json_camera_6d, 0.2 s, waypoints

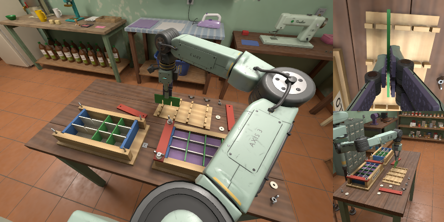R 3 -80 643, 0 67 74, 25 -72 65, 3. Base. Camera 547, 0 -68 -74
{"arm": {"position": [0.003, -0.080, 0.643], "rotation": [-0.967, -0.190, 0.168, 0.254, -0.716, 0.650], "gripper": 0.003}, "base": [0.000, 0.000, 0.000]}

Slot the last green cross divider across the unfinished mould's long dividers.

{"arm": {"position": [-0.036, -0.088, 0.613], "rotation": [-0.997, -0.062, 0.053, 0.082, -0.732, 0.676], "gripper": 0.000}, "base": [0.000, 0.000, 0.000]}
